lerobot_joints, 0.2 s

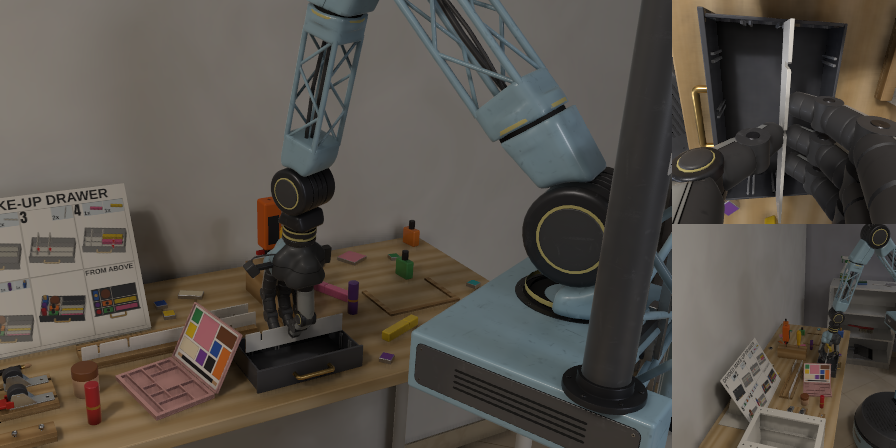R joints -7 36 -6 130 3 8 21, 576 2 86, 12 -5 -99, 92 -38 13, 0, tips 0 -11 176, 30 10 178, 0 10 178, -30 10 178. Torso joints 538. Base. Camera -289 972 782, 58 -73 -36, -78 -63 3
{"j1.pos": -7.1, "j2.pos": 36.0, "j3.pos": -6.0, "j4.pos": 129.9, "j5.pos": 3.3, "j6.pos": 7.6, "j7.pos": 21.4, "grip.pos": 0, "thumb_x.pos": 0.0, "thumb_y.pos": -11.3, "thumb_z.pos": 175.6, "index_x.pos": 30.3, "index_y.pos": 10.2, "index_z.pos": 178.0, "middle_x.pos": 0.0, "middle_y.pos": 10.1, "middle_z.pos": 178.0, "ring_x.pos": -30.3, "ring_y.pos": 10.0, "ring_z.pos": 178.1, "t1.pos": 537.5, "forward.pos": 0.0, "left.pos": 0.0, "turn_left.pos": 0.0}

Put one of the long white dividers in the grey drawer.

{"j1.pos": -7.0, "j2.pos": 36.2, "j3.pos": -5.9, "j4.pos": 129.8, "j5.pos": 3.4, "j6.pos": 7.4, "j7.pos": 21.4, "grip.pos": 0, "thumb_x.pos": 0.0, "thumb_y.pos": -0.6, "thumb_z.pos": 170.6, "index_x.pos": 30.3, "index_y.pos": 4.9, "index_z.pos": 175.6, "middle_x.pos": 0.0, "middle_y.pos": 4.7, "middle_z.pos": 175.4, "ring_x.pos": -30.3, "ring_y.pos": 4.1, "ring_z.pos": 175.8, "t1.pos": 537.5, "forward.pos": 0.2, "left.pos": 0.0, "turn_left.pos": 0.0}
